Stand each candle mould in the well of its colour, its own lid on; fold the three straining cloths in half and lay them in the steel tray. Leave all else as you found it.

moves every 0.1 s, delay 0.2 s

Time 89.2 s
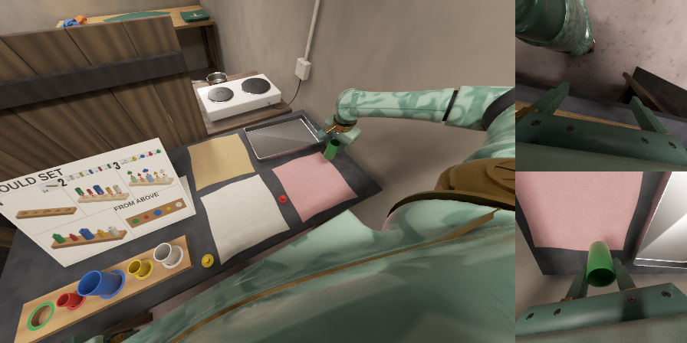C555 R574621367516598514434500575041e612539313 L413638221501600499412500453110e456597165 E472555

R449494480499483501500
R450494481499482501500
R451495481500482500500
R452495481500483500500
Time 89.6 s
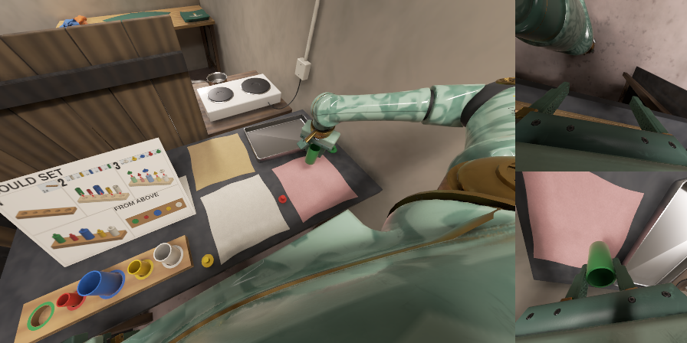C555 R551618359512598517418500557041e606541319 L413638222501600499412500453110e456597165 E472555

R453495481500483500500
R452494480500483500500
R451494479500483500500
R450495478500483501500
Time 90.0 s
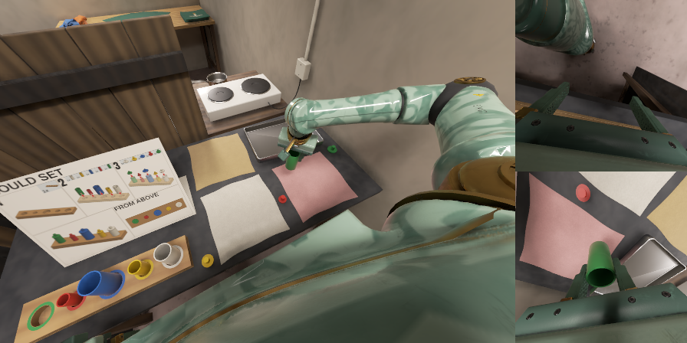C555 R531616351508598520406500534041e595545326 L413638222501600499412500453110e456597165 E472555

R450495477500484501500e459503516
R451495476500485500500
R451495476500486500500
R451495475500487500500
